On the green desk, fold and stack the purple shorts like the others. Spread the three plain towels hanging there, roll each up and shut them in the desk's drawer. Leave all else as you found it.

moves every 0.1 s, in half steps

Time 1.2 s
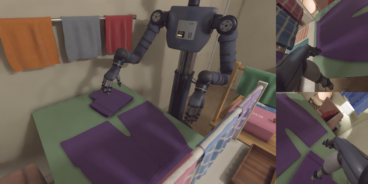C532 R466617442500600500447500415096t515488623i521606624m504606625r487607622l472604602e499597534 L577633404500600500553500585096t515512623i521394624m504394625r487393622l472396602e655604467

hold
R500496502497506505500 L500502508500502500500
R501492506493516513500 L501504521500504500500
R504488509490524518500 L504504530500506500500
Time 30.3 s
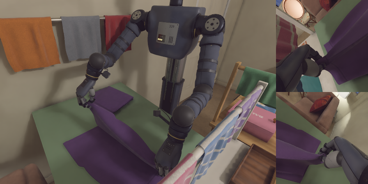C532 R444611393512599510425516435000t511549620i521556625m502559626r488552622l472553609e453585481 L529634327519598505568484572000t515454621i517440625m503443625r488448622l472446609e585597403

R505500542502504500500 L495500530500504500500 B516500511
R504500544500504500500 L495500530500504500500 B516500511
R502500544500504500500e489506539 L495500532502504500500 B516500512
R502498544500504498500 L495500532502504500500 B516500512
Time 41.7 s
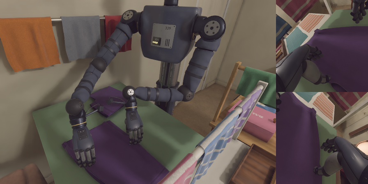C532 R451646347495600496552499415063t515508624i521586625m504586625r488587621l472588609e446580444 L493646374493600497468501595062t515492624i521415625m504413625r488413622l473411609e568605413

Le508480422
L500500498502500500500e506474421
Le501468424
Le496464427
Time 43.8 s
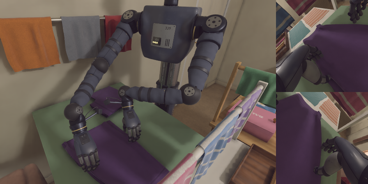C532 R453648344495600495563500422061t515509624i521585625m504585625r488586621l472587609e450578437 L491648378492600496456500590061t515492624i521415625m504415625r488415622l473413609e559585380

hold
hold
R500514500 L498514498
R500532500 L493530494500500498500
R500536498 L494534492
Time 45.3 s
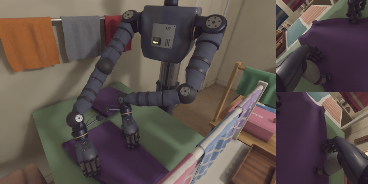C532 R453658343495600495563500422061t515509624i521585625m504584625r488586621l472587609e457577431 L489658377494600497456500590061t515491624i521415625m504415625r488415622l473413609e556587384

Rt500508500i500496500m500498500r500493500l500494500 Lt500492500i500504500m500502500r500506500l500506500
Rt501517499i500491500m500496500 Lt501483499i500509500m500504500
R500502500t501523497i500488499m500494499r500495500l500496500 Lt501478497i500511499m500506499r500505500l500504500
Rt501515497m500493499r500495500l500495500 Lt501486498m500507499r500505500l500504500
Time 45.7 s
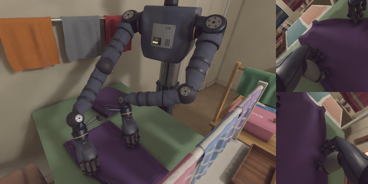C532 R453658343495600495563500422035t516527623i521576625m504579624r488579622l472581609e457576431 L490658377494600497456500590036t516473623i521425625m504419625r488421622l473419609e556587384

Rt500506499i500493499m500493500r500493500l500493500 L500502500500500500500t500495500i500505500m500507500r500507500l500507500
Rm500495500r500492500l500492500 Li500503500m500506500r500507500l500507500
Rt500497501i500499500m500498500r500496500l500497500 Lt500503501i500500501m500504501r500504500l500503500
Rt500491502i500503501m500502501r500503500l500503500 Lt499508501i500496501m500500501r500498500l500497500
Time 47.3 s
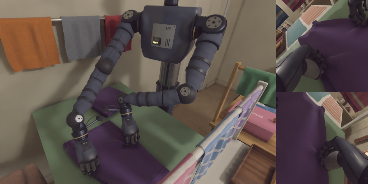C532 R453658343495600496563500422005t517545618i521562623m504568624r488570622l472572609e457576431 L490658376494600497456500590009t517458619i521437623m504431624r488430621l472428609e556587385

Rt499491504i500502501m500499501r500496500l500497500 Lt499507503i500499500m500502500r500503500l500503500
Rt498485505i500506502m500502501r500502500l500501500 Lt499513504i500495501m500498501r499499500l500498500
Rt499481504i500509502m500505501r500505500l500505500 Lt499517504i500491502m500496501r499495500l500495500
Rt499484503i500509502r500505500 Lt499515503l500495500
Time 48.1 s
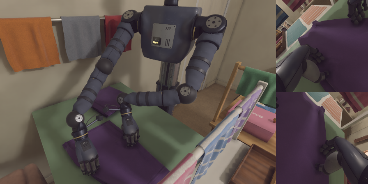C532 R453658343495600495563500422038t515519624i521573626m504573625r488573622l472575609e457576431 L489658377494600497456500590037t515480624i521428625m504428625r488426621l472425609e556587385

Rt501507499i500497499m500499500r500494500l501495500 Lt501492499i500503499m500501500r500506500l500506500
Rt501517497i499493499m500497499r500495500 Lt502481496i500509498m500504499r500506500
Rt502525494i499489498m500495499 Lt503471491i499514497m500507498r500505500
Rt502524492i500488497m500494498r500499500l500498500 Lt502476492i499513497m500507498r500504500l500502500
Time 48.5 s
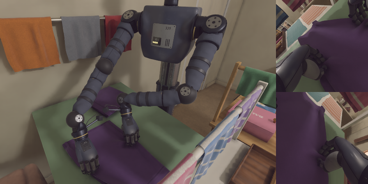C532 R453658343495600495563500422012t516539621i520564624m504568624r488568622l473570609e457576431 L490658377494600497456500590007t517458619i521439623m504433624r488432622l472431609e556587385

Rt502518493i500489497m500493498r500497500l500497500 Li500509498m500507499r500505500l500504500
Rt500505499i500495499m500496499r500495500l500495500 Lt500498500i500505499m500504500r500506500l500505500
Rt500498502i500498500 Lt499501502i500504500r500506500l500505500
Ri500497500m500499501r500497500l500496500 Lt499502502i500503500r500505499l500504500
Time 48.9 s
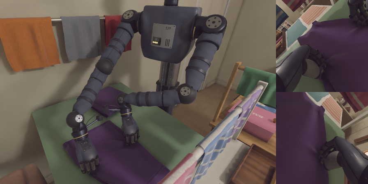C532 R453658343495600495563500422001t516546619i521560623m504563623r488563622l473565609e457576431 L490658376494600497456500590003t517457620i521440624m504438623r487436622l472436609e556587384

Rt500499501m500498501r500497500l500497500 Lt499502502m500501501r500505499
Rt500501501i500497500 Lm500501501r500505499l500503500
Rt501507498i500493499m500496500r500497500l500498500 Lt499498499i500504499m500502500r500504500
Rt501509497i500492498m500496499l500498500 Lt500496498i500505499m500503499
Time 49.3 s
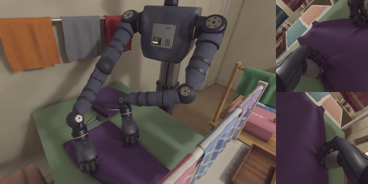C532 R453658343495600495563500422000t516546620i521559624m504560624r488560622l473562609e457576431 L490658376494600497456500590003t517458621i521441624m504439624r487440622l472440609e556587384

Rt502514494i499489496m500494498r500497500l500497500 Lt501487494i500509497m500505498r500503500
Ri499489496l500497500 Lt502481492i499512496m500506498
Rt502518491i499486495m501495499r500498500 Lt502477488i499515494m500506498l500501500
Rt503519490i499484494m501495499r500498500l500498500 Lt502476487i499516493m500506498r500503499l500502500
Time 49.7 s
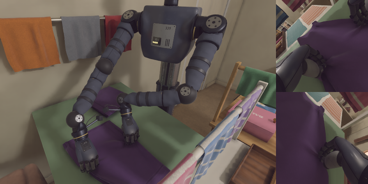C532 R453658343495600495563500422000t516549619i521559625m504557623r488557622l472559609e457576431 L489658376494600497456500590000t517456621i520441624m504443623r487441622l472440609e556587384

Rt503521488i499483493m500494498r500498500 Lt503476487i500518493l501503500
Rt503520489i499481492m500493497r500498500l500498500 Lm501506498r500503499
Ri499480492r500498500l500498500 Lt503475487m501506498r500503500
Rr500498500l500498500 Li498519493m501507498r500503500l500501500
Rt503520488i499479491m501494497r500498500 Lt502475486r500503500l500502500
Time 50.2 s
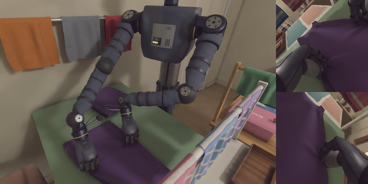C532 R453658343495600495563500422000t516551619i521559625m504555623r488554622l472556609e457576431 L490658376494600497456500590000t518455621i523441625m505444624r487443622l473443609e556587384

Rm501493498l500499500 Lt502474486i496520492m500508497r500504499
Rl500499500 Li496520492l500502500
Rt503513492i495490495r500499500l500499500
R500500500i496494498m500495498r500499500l500498500 Lt503474485i499522491m501508496l500501500
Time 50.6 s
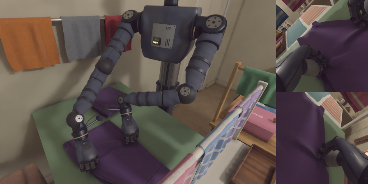C532 R453658343495600495563500422000t516560614i524546620m505552623r488553622l472555609e457576431 L489658376494600497456500590000t518454621i525443625m504444624r487446622l473445609e556587384

Rt499479510i497511505m499504503l500499500 Lt502474485m501509496r501503500l500501500
Rt500483510i498505504m500499502r500495500l500495500 Ll500501500
R500498500t500477509i499509503m500506502r500506500l500505500 L500502500t502476487i493518492r500502500
R498496500i499509502m500507501 L498498500t501487494i493511495m500504498r500499500l500498500
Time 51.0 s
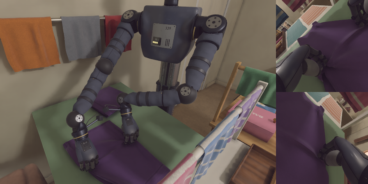C532 R453658343495600495563500422000t514559617i522551624m504552625r487551622l472552609e457577431 L489657376494600497456500590000t517452621i526444625m505445624r488448622l472447609e556587384

R498494500t501475507i499512502m500510501r500510500l501510500 L496496499t499505502i495502499m499498501r500494500l500494500
R498490500i499510502m500507501r500505500l500506500 L496494499t499514504i498497500m499495502r500492500
R498490500t501473509i500511502m500509502r500505500l500506500 L497492497t500518504i499495500m500492502r500492499l500492500
R498492500t501473509l500504500 L497492497t500517503i499493500r500494500l500493500
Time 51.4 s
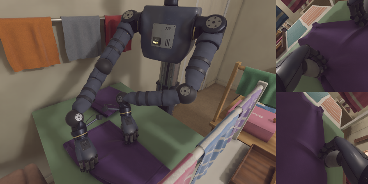C532 R453656343495600496563500422000t514558615i521551622m503554623r488561622l472563609e456577432 L489656376494600497456500590008t515464624i522441625m504440625r487440622l472440609e556586384

R498492500t501471509i500514503m500510502r500504500l500504500 L498492500t500508500m500495500r500495500l500493500
R500494500t501470509i500515503m500511502r500504500l500504500 L498494500i500496500m500497500r500496500l500495500
R500496500i500515504 Lt500502499i500496500m500496499r500495500l500495500
R500496500t501468510i500518504m500512503r500504500l500504500 L500498500t500503500i500496500m500496500r500495500l500496500
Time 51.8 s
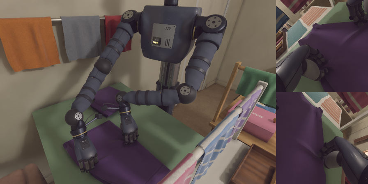C532 R453655343495600495563500422000t514557614i521551621m503556622r488566622l472568609e455577433 L488655376494600497456500590023t515472624i521434625m504435625r487434622l472432609e556586384

Rm500512503 Lm500497500r500497500
L500498500
Ri501516504m501507502
Ri500504501
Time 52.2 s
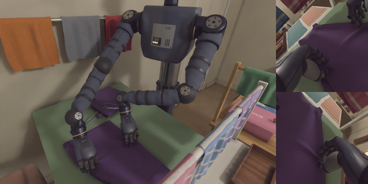C532 R453655343495600495563500422026t515527624i522568625m504568625r487569622l472570609e455577433 L488655376494600497456500590028t515475624i521432625m504432625r487431622l472430609e556586384

Ri499500500
hold
Rt500497500i500502500m500503500r500503500l500504500 Lt500503500i500497500m500497500r500497500l500496500
R500498500i500503500
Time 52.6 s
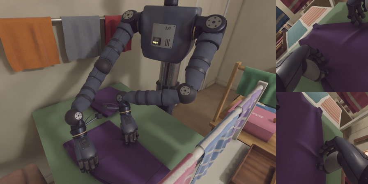C532 R453654343495600495563500422031t515524624i521570625m504570625r487570622l472572609e455577433 L488655376494600497456500590031t515476624i521430625m504430625r487430622l472427609e556586384

Rm500503500 L500498500
Rr500501500 Lr500499500
Rt500497500i500503500m500503500r500503500l500503500 Lt500504500i500497500m500497500r500497500l500497500
Rm500503500r500503500 Lr500497500
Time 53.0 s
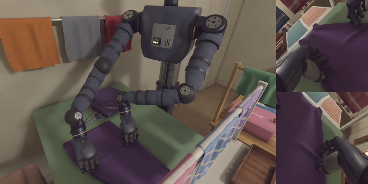C532 R453654343495600495563500422036t514521624i521573625m504573625r487573622l472576609e455577433 L488654376494600497456500590037t515479624i521427625m504427625r487427622l472424609e556586384

R500498500
hold
Rt501496500i500503500m500503500r500503500l501503500 L502498500t500503500i500497500m500497500r500497500l500497500
hold
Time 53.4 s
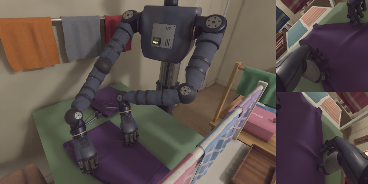C532 R453654343495600495563500422042t515518624i521575625m504576625r487576622l472578609e454577433 L488654376494600497456500590042t515482624i521425625m504425626r487424622l472422609e556586384

Rl500502500 L500498500
Rt500499500r500501500 Lr500499500
R500498500t500497500i500503500m500503500r500504500l500503500 Lt500503500i500497500m500497500r500496500l500497500
hold
hold
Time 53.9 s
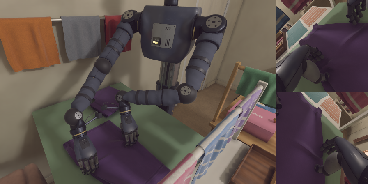C532 R453654343495600495563500422049t515515624i521579625m504579625r487580622l473582609e454577433 L488654376494600497456500590049t514485624i521421625m504421626r487420622l472418609e556586383

Ri500501500 Li500499500
Rt500496500i500504500m500504500r500503500l500504500 Lt501504500i500496500m500496500r500497500l500497500
R502498500 L500498500
hold
Rt500499500 Lt500501500
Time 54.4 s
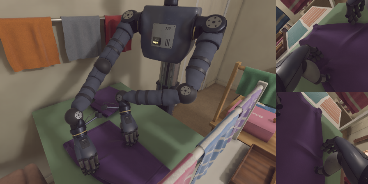C532 R453654343495600495563500422057t515511624i521583625m504583625r487583622l472586609e454577434 L488654376494600497456500590057t515489624i521417625m504417626r487417622l472415609e556586383

Rt500497500i500503500m500503500r500503500l500502500 Lt500503500i500497500m500497500r500497500l501498500
hold
Rl500502500 Ll500498500
Ll500499500
R500498500t500497500i500503500m500503500r500503500l500503499 Lt500504500i500497500m500497500r500497500l500497499
Rt500497500 L500498500l500497499
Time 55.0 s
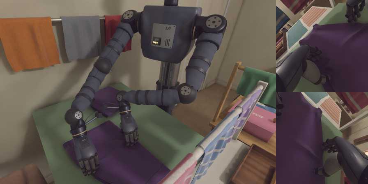C532 R453654343495600495563500422064t515508624i521586626m504587625r487587622l472589609e454577434 L488654376494600497456500590064t515493624i521414625m504414626r487413622l472411609e556586383

hold
Rr500501500 Lt500501500
Rt500496500i500504500m500503500r500504500l500502499 Lt500503500i500496500m500496500r500496500l500497499
hold
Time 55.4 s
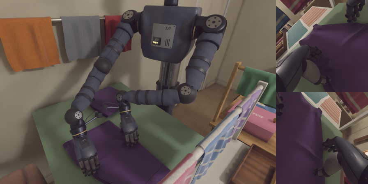C532 R453654343495600495563500422072t515504624i521591626m504590625r487591622l472592608e454577434 L488654376494600497456500590072t515497624i521409625m504409626r487409622l472408608e556586383

Rl500502499
hold
Rt500497500i500503500m500504500r500503500l500503499 Lt500504500i500497500m500497500r500497500l500497499
R500498500
hold
